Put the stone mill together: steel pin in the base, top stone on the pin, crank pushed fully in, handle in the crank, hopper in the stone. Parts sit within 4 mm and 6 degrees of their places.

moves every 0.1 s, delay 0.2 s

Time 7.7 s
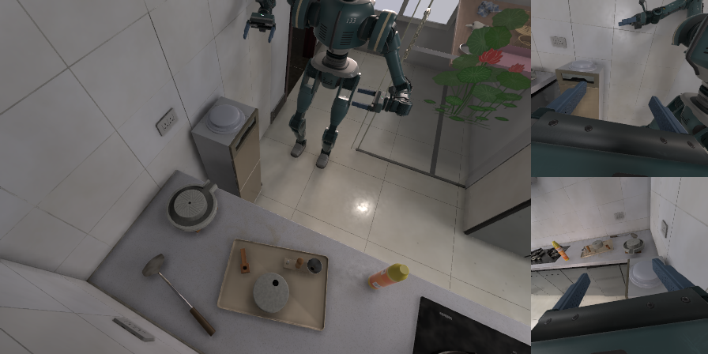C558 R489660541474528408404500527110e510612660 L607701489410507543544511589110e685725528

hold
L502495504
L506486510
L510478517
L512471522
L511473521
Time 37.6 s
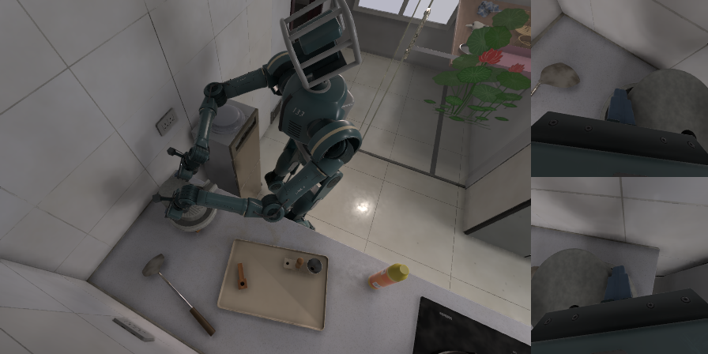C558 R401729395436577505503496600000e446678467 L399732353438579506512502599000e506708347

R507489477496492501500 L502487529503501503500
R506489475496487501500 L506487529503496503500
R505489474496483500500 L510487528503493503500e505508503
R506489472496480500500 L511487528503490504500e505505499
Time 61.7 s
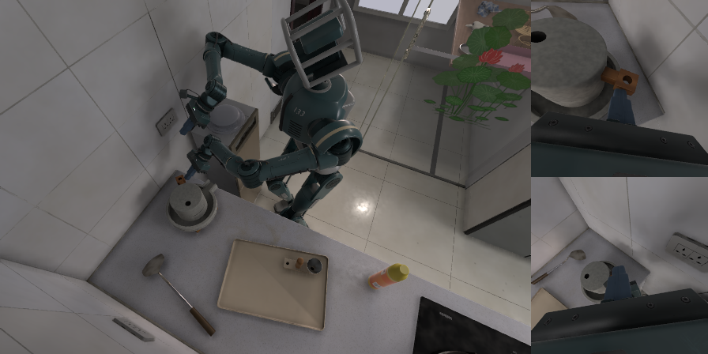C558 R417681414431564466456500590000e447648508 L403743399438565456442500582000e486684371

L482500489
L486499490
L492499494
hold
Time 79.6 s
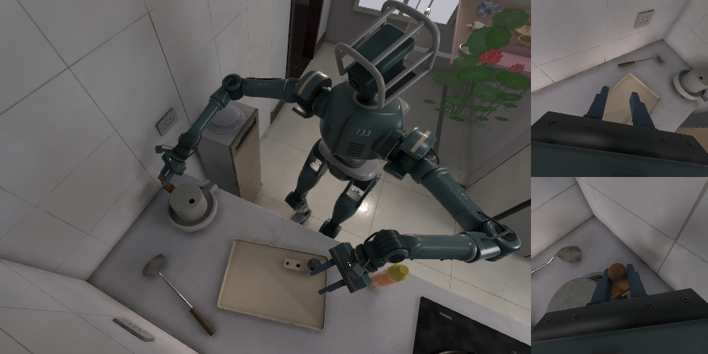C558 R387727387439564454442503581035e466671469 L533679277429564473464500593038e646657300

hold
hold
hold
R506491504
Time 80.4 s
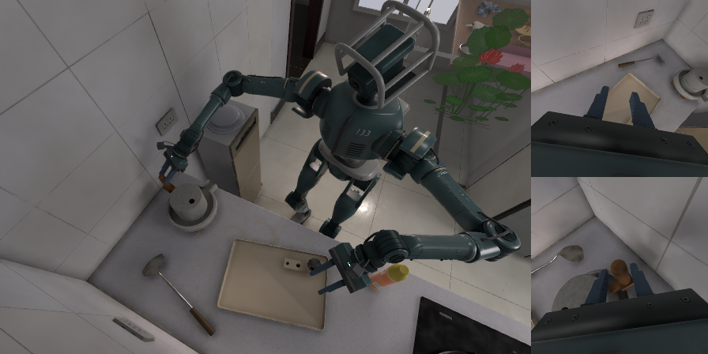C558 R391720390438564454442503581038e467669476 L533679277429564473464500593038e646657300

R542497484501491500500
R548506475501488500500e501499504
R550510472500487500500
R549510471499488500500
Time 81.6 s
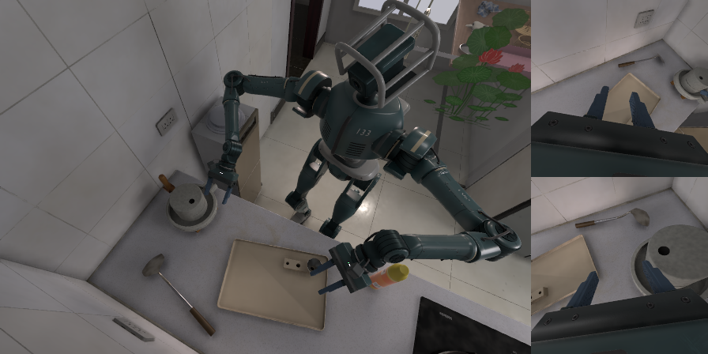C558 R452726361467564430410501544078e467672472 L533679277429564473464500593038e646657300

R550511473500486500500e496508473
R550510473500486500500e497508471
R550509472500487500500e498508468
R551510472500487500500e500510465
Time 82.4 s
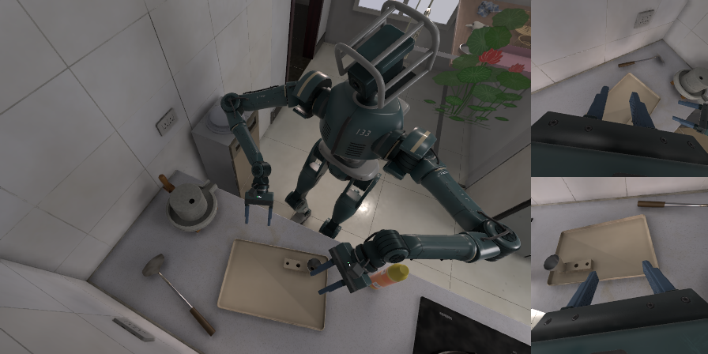C558 R496735337496564423400500506078e466679445 L533679277429565473464500593038e646657300

R550510473500487501500e511508460
R550510473500487501500e514507459
R550510473500487500500e517507459
R550510474500488500500e520505459
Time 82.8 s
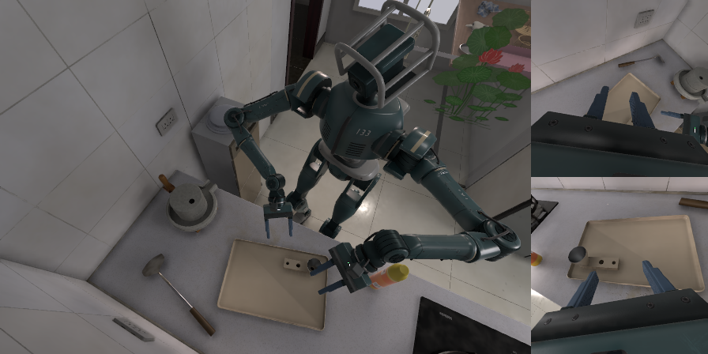C558 R518740326510564424401499486078e471683427 L533679277429565473464500593038e646657300

R548511475500488500500
R543513474500489500500
R535516475500492500500
R522516480500496500500e520507477
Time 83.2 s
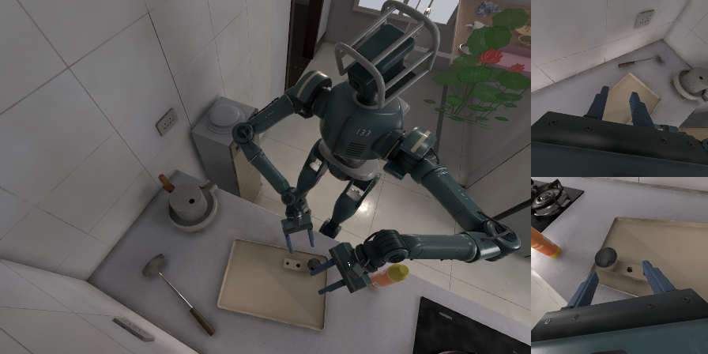C558 R539745315523564427405499469078e481685411 L533679277429564473464500593038e646657300

R510514486e514505486
R503508493
hold
hold
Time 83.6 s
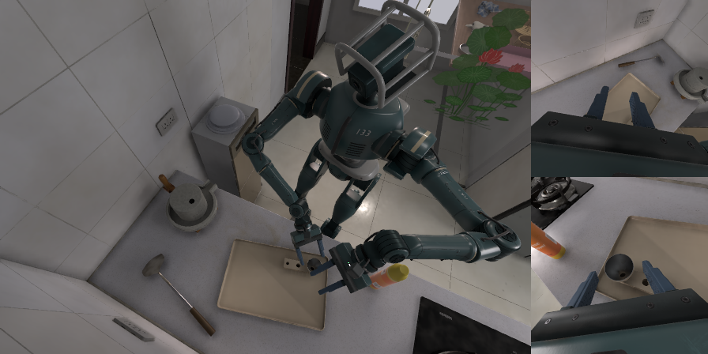C558 R545750308526564428406499465078e488688404 L533679277429564473464500593038e646657300

hold
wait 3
R502505495500499500500
R504510490
R506514488
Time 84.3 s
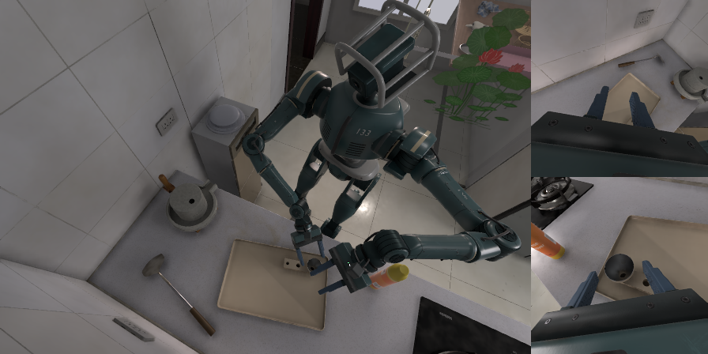C558 R545750308526564428406499465078e488688403 L533679277429564473464500593038e646657300

R506514487500500499500
R504512489
R502509492
R502506496
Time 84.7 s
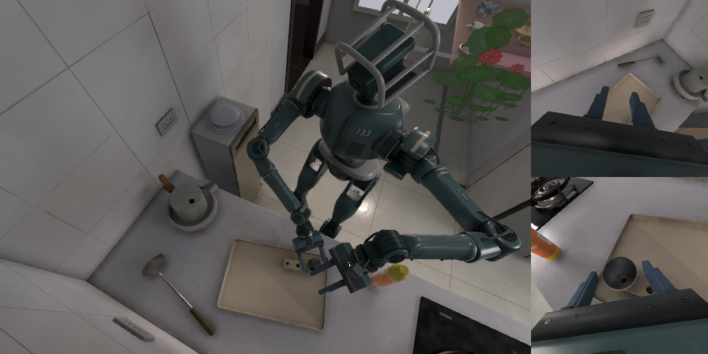C558 R548756303527564428406500465078e494691399 L533679277429565473464500593038e646657300

hold
hold
R499500500500500500478
hold
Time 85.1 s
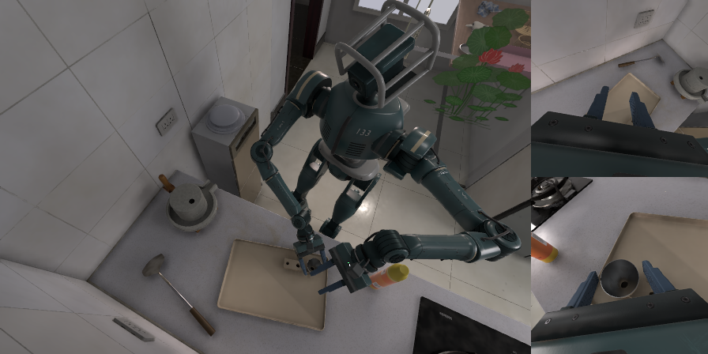C558 R548758301527564428406500465078e495692398 L533679277429564473464500593038e646657300

hold
hold
hold
hold
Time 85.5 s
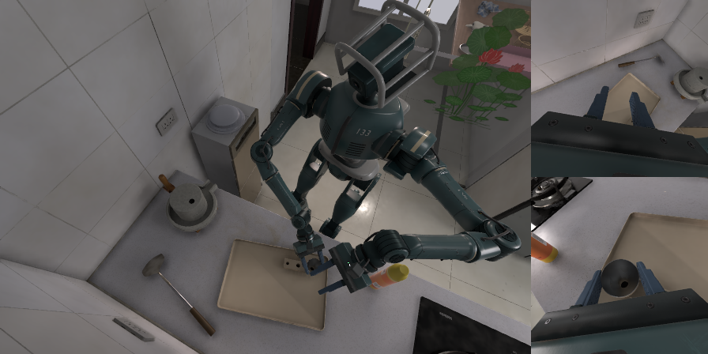C558 R548758301527564428407500465059e495692398 L533679277429564473464500593038e646657300

R500489500500500500496
R499478501
R495469503500501500500e488478501
R488468506500504500500e484479507
R474473513500508500500e478486517
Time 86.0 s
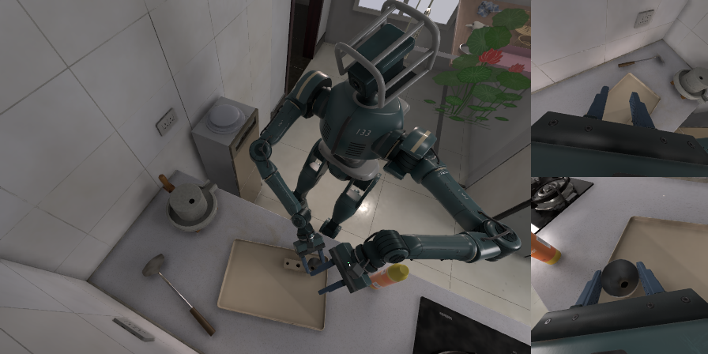C558 R548752302527564428406500465059e492687399 L533679277429564473464500593038e646657300

R460482520500512500500e474496527
R453487523500514500500e473500533
R452487524500514500500e475500535
R452487524500514500500e478498534
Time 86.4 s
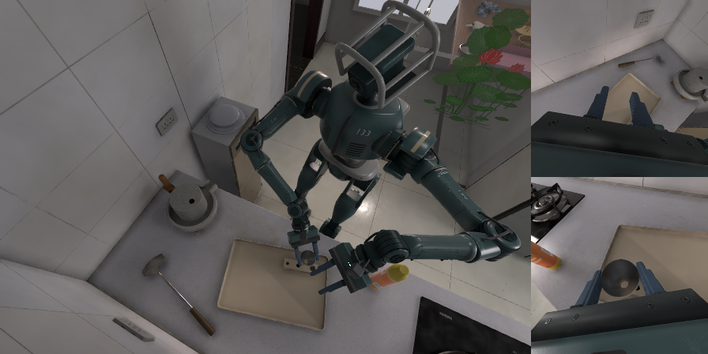C558 R535742308517564425402500478059e482683409 L533679277429564473464500593038e646657300

R452488524500515500500e481497533
R452488524500515500500e483494532
R452487524500515500500e485493532
R452487524500515500500e487493532
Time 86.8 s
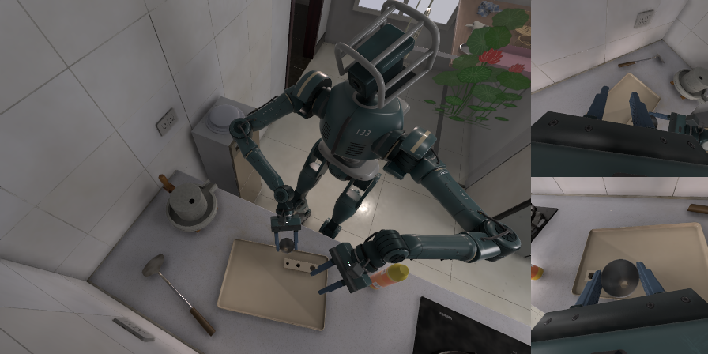C558 R514736318500564423400500500059e473682423 L533679277429564473464500593038e646657300

R452488524500515500500e489493531
R451487525500515500500e491493530
R451487526500515500500e492491530
R453488525500515500500e494491527
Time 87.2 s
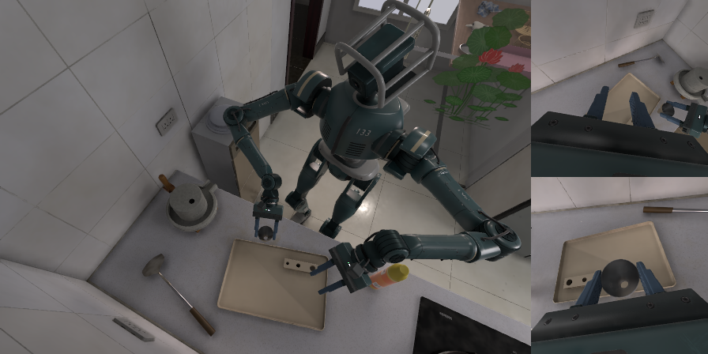C558 R492731329483564425403501522059e467679437 L533679277429564473464500593038e646657300

R452488525500515501500e496492525
R452487526501515500500e497492525
R452487526500515500500e498492524
R452487526500515500500e499492522
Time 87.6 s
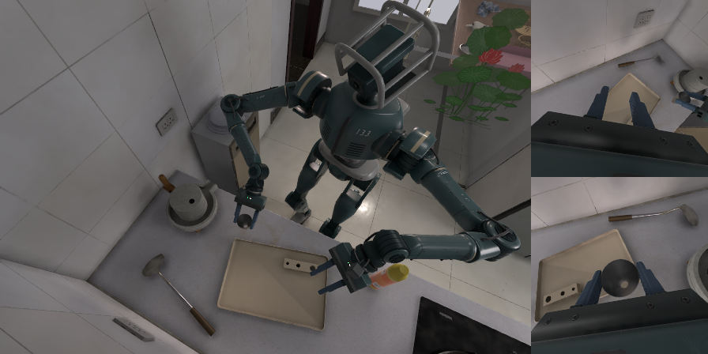C558 R471725339467564431410500543059e465675449 L533679277429564473464500593038e646657300

R453487526500515500500e500493519
R452487526500515500500e500492519
R452487526500515501500e500492518
R452487527500514501500e501494515 Le500500500
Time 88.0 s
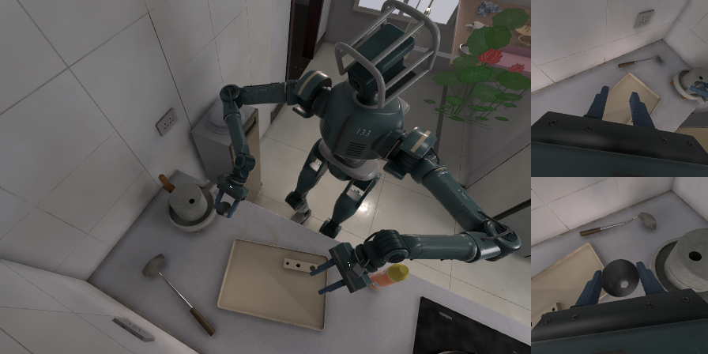C558 R451720350453564440422501562059e465672458 L533679277429564473464500593038e646657300

R454488526500514500500e501494512
R457494524500512500500
R463502521500509500500
R474507514500505500500
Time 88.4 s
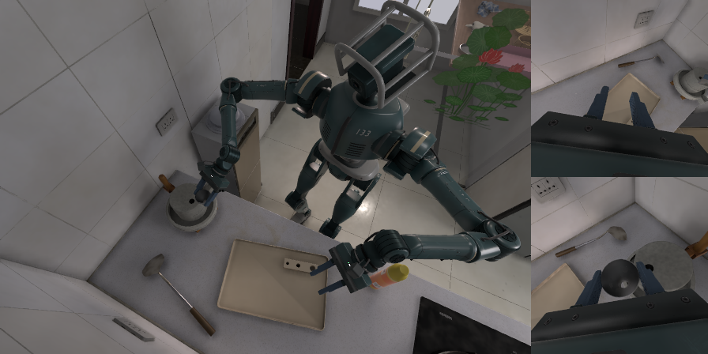C558 R430715362441564451437501577059e465669464 L533679277429564473464500593038e646658300

R484511509
R493508504
hold
hold
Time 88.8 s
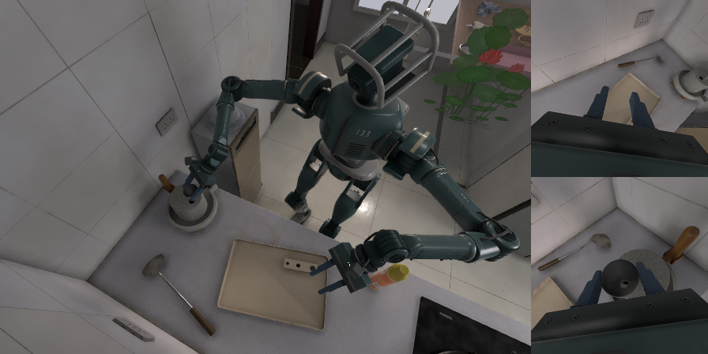C558 R420718367438564455442501581059e465671466 L533679277429564473464500593038e646658300

hold
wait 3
R495503497
R491506494
R492508495
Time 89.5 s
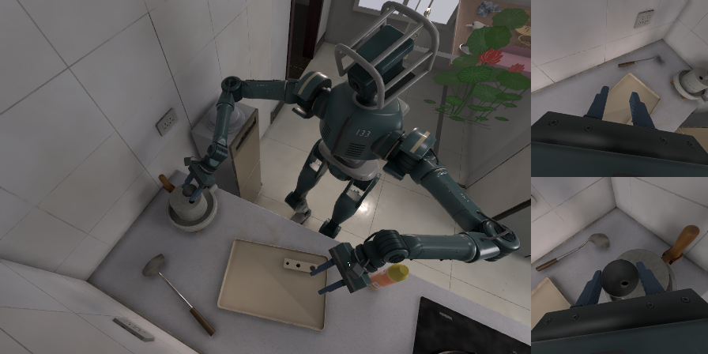C558 R420718367438564455441501581059e465671465 L533679277429564473464500593038e646658300

R496508498
R499508499
R500507500
R500504500
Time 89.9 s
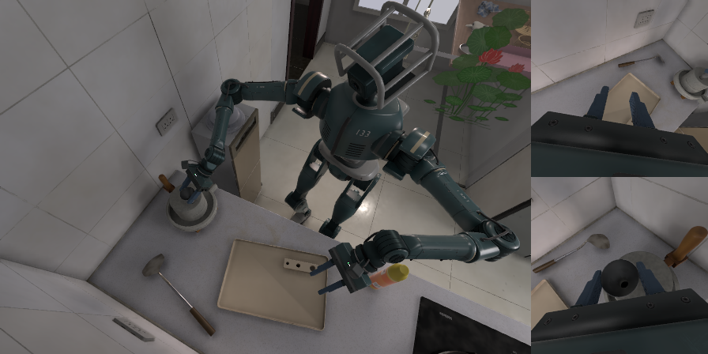C558 R417722365438564455441501581059e465673463 L533679277429564473464500593038e646658300

hold
hold
hold
R500503500
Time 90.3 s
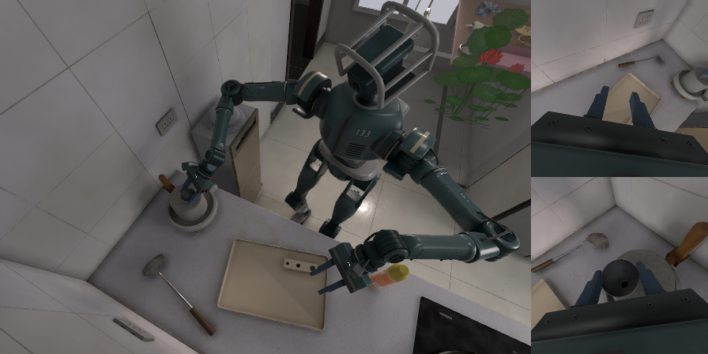C558 R417723365438564455441501581059e465673463 L533679277429564473464500593038e646658300

R500506500
R500507500
R500506500
hold
hold
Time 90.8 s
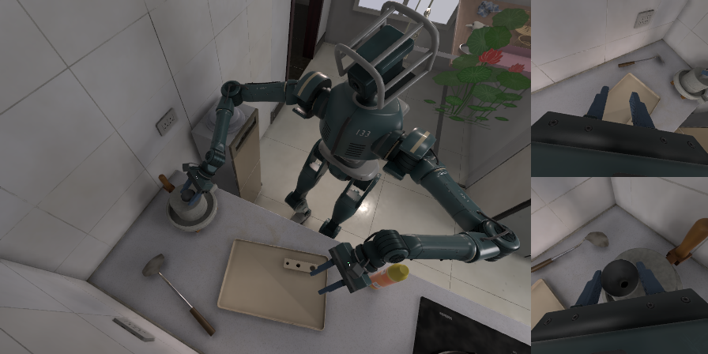C558 R417726365438564455441500581059e465674463 L533679277429564473464500593038e646658300

R500502500500500500513
hold
hold
R500499500
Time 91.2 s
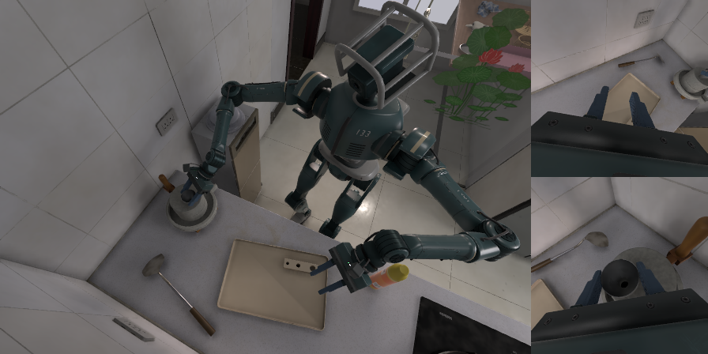C558 R417726365438564455441500581068e465675462 L533679277429564473464500593038e646658300

hold
hold
R500500500
hold
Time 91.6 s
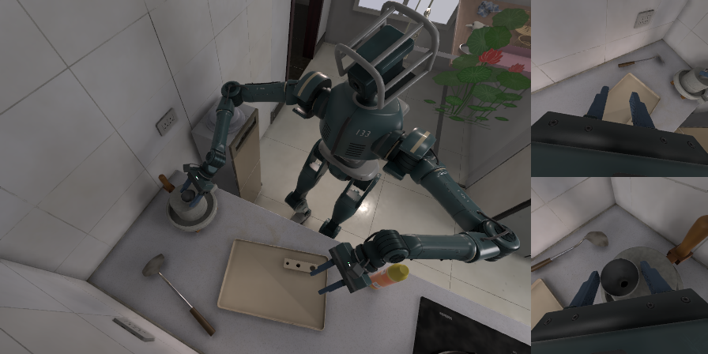C558 R417726365438564455441500581072e465675463 L533679277429564473464500593038e646658300

hold
R505494503
R510486507
R514479510e501487512
R517478512e502487515
R522479516
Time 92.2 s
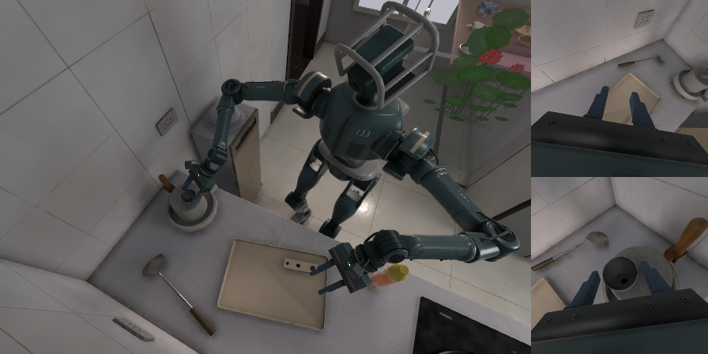C558 R421721368438564455441500581072e465672466 L533679277429564473464500593038e646658300

R526483519
R527487519
R525490518
R519493514
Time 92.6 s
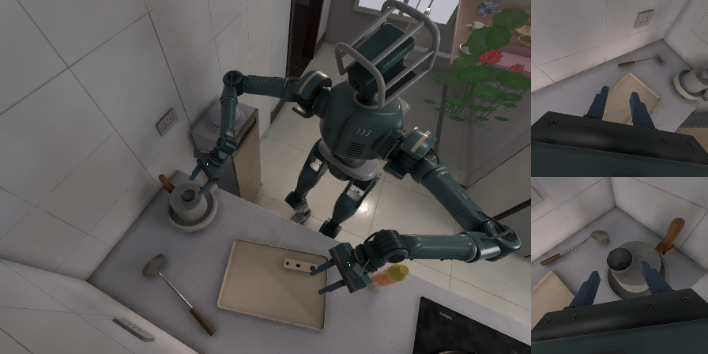C558 R431713375438564455441500581072e467669475 L533679277429565473464500593038e646657300

R513496509
R507499504
hold
hold
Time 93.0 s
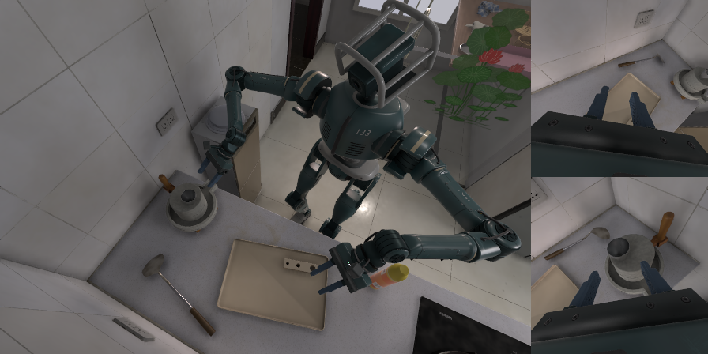C558 R437711380438564455442500581072e469669480 L533679277429564473464500593038e646657300

R500500500
hold
hold
hold
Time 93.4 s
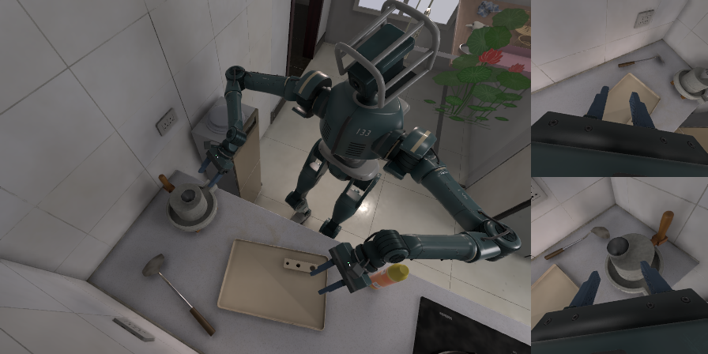C558 R437711380438564455442501581072e469669480 L533679277429564473464500593038e646657300

hold
hold
hold
hold
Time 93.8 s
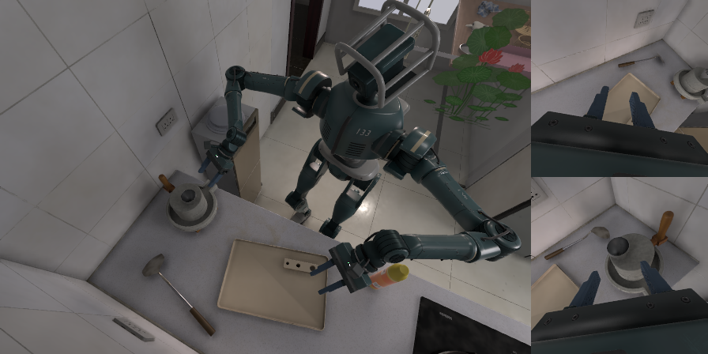C558 R437711380438564455442501581072e469669480 L533679277429564473464500593038e646657300

done
